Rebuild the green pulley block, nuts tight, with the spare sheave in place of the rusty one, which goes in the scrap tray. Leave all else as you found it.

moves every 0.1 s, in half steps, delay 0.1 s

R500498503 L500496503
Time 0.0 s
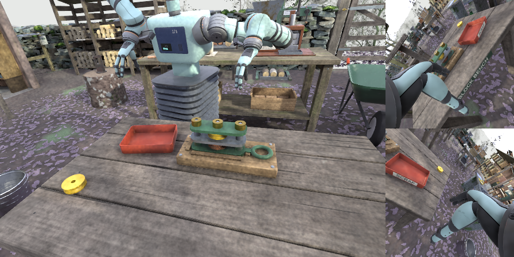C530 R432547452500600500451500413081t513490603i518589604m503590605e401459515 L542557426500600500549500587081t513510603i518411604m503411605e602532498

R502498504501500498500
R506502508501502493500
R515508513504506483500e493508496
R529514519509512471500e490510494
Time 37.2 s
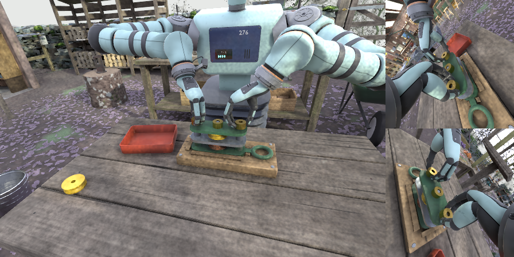C530 R498563370499600501541501409020t512524604i518557605m503557604e424513427 L527564362501600500600499505021t513477604i518444605m504442605e619539374

R500498500501392498500t502518494i499487497m500495499 L500498500502392501500t501491498m500503499
R500498500501392498500t502519493i499486496 L501498498500392500500i499506499
R502498501500390500500t502521492i499484495m501493498 L501498498500392500500t501490497i499507498
R502498501500394500500t501520493m501493498 L501496498499394502500
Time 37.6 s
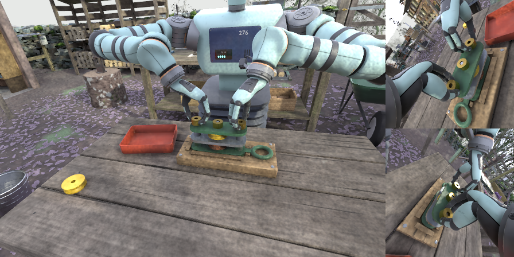C530 R498563370499600500595501468020t513524604i518557605m503557604e425518427 L527564362501600500564499577021t513477604i518443606m504442605e615533371

R502496501500414500500t501519494i500485496 L503496500499414502500
R503496503500442500500t501514496i500489497m500495499 L503496500499444502500t500492498i500505499e452460491
R503498503500490500500t500505499i500496500m500498500 L504496501500490500500t500497500i500501500m500501500
R503498503499536502500t500500499i499501500m500501500 L503496503501536498500t500499500i500499500m500499500
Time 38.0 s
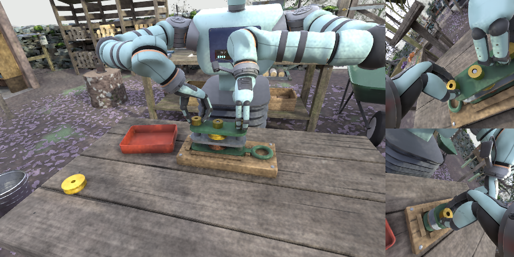C530 R498563370500600500595500532020t513524604i518557605m503556604e434522418 L527564361500600500506500600022t514477604i518444605m504443605e601522367

R502498504499574502500t500499500i499502500m500502500 L503498503503574500500t500501500i500498500m500498500
R503498503500600500500t501499500i499503500m500502500 L503498503502598501500i500498500m500497500
R502498501500608500500t501499500i500503500m500503500 L503498503499608502500t499502500i500498500m500497500e572564530
R502496501498608499500t501498500i500503500m500503500 L504496501500610503500t499503500i500497500m500496500
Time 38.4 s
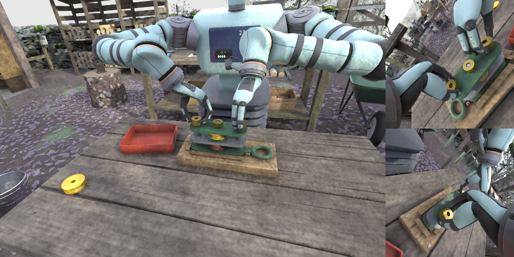C530 R498564370499600500598501483025t512521604i518559605m503558605e426520425 L527564362501600501552499585025t515479605i518441606m504441605e612532370

R503496503498608499500i500501500m500502500 L503496500500610503500m500498500
R503496503498608499500t500497500 L501494498500610503500
R503496500498610499500 L501496498500610503500t499502500e486518501
R501496498498610499500t500501500i500497500m500498500 L501496498500608503500t499498500i500504500m500503500
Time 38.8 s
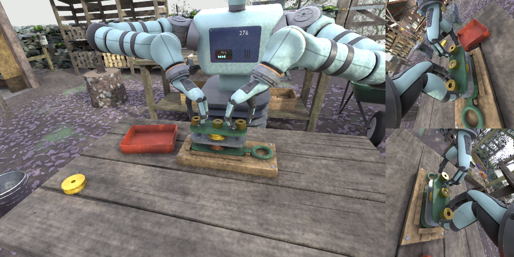C530 R498564370499600500554501416029t513519604i518561605m503561605e423511429 L527564362502600500598498518031t514481605i518438606m504438605e619538374

R501496498498610499500t500504500m500499500 L500498500500608503500t499496499i500503499m500501499
R500496500499606502500t501511498i500493498m500497499 L500496503502606501500t500488498i500507499m500503499
R500496500499586502500t500503500i500496500m500496500 L500496503502586501500t500496500i500504500m500504500
R500494500499558502500t500504499i500497499m500499500 L500496503499556502500t500502501
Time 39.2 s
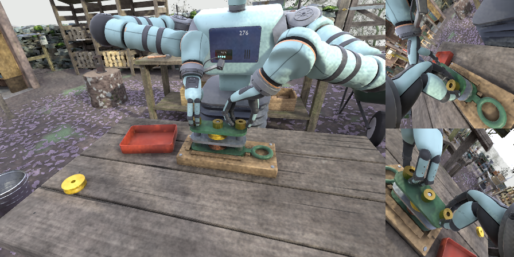C530 R498564370501600500475500403025t513521604i518558605m503560605e435505417 L527564361500600500580500440025t513478604i518442605m504440605e609538371

R499494502500512503500t502514496i500491498m500497499 L500496503498508499500i500498500m500504500
R500496503502464501500t504524492i499485495m500494498 L499496504500464497500t500491497i499506498m500501499
R500498503502426501500t504525491 L499498504500426500500t501481494i499512496m500504498e547522516
R499498504500402500500t503525491i499484495m501493498 L500498503500400500500t502475491i499516495m500506497
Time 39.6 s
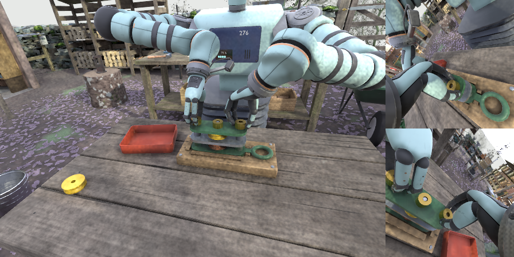C530 R499563370500600500464500407021t513523604i518556605m503557604e438503415 L527563362500600500573500432024t513479605i518442605m504442605e607537371

R499498504500392500500 L500496503500392500500t502478492i500513496
R497498503500390500500t502523491m501493498 L499496502499392502500t503476491i499515495m500507498e543498511
R499498502500390500500t501521493i500485495m500494498 L499496502499392502500
R499498502500388500500t501518494i500486496 L500496500500392500500t503477492i499515495
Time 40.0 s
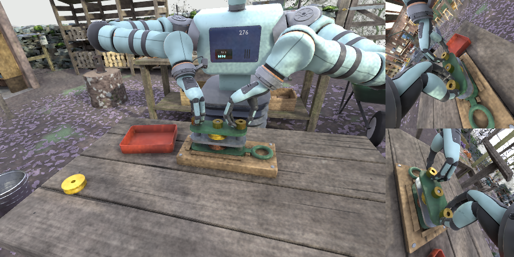C530 R499563370499600501540501408020t513524604i517557605m503557604e424512427 L527564362501600500600499504020t513476604i518444605m504443604e619539374

R500498500500390497500t501517494m501495498 L500496500500392500500t503479493i499514496m500506498e475480486
R500498500500390497500t501514496i499488497m501495499 L500496500500390500500t502481494i499513496
R500498500500390500500t501513496i499490497m501496499 L501496498500390500500t502483494i499512496m500505498
R502498501500394500500t501512496 L501496498499394502500t501486495i500510497m500504498
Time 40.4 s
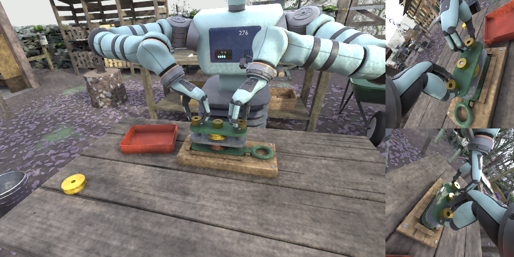C530 R498563370499600500595501469020t513524604i518557605m503557604e425517427 L527563362501600500565499576020t513476604i518443605m503443605e615533371

R502496501501414498500t500512497i499490497m500496499 L501496498499414502500t501487496m500503499
R502496501500444500500t500509498i499493498m500497499 L503496500499442502500t500490497i499507498m500502499
R503498503499492502500t500503500i500498500m500499500 L503496500500488500500t500496499i499502500m500501500
R503498503500536503500t501500500i500501500m500501500 L503496503500534500500t500499500i499499500m500499500e529544509
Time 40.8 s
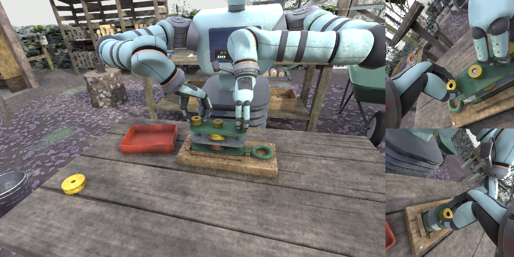C530 R498563370501600500595500531021t513523604i518556605m503557605e433521418 L527563361500600500507500600021t513477604i518444605m503443604e601521367

R502498501502574501500t501500500i500502500m500502500 L503496503502574501500t501500500i500498500m500498500
R502498501500598500500t501499500i500502500m500502500 L503498503503598500500t500501500i500498500m500497500
R502498501498606499500t501498500i500502500m500503500 L503498503500608500500t499502500i500498500m500497500
R502496501498608499500t501497499i500503500m500503500 L503496503499610502500t499503500i500497500m500497500
